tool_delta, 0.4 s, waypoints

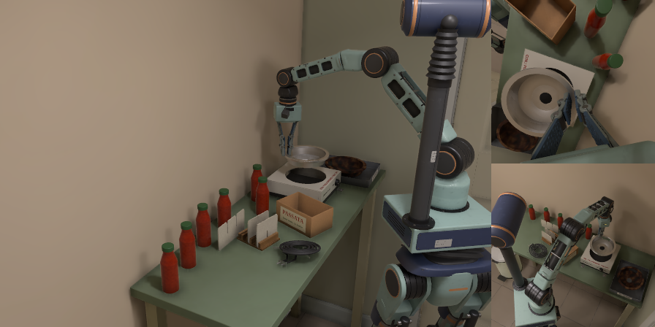R 152 671 1738, 0 100 -1, -100 0 -9, 10. Base. Camera 851, 0 39 92, 100 0 0

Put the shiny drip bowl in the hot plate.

R501501538500499500490 B500500500
